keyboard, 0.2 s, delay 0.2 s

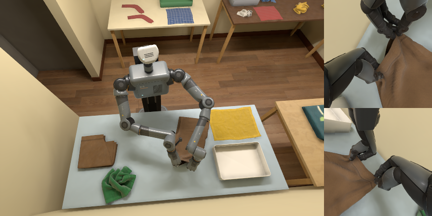R 103 1221 194, 1 100 0, 39 0 -92, 0, tips 18 44 121, 24 55 124, 6 54 123, -13 50 121. L 218 1269 185, 12 95 27, 39 -30 87, 2, tips 17 -34 124, 24 -51 125, 6 -53 126, -13 -48 121. Base. Camera 1329, 0 88 47, 100 0 0

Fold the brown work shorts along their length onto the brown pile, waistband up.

R> r9 w6 e1 L> d1 r17 w8 k2 q1 j1 x2
